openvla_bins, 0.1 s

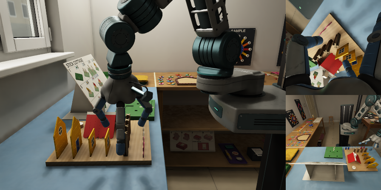R -55 80 607, 2 83 55, -100 2 0, 84, tips 0 -49 158, 124 0 138, 0 54 158, -124 0 138. Base. Camera 382, -1 -96 -29

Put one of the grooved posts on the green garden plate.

128 129 129 128 128 128 100 128 131 128 128 128 128 128 125 128 128 128 128 128 128 128
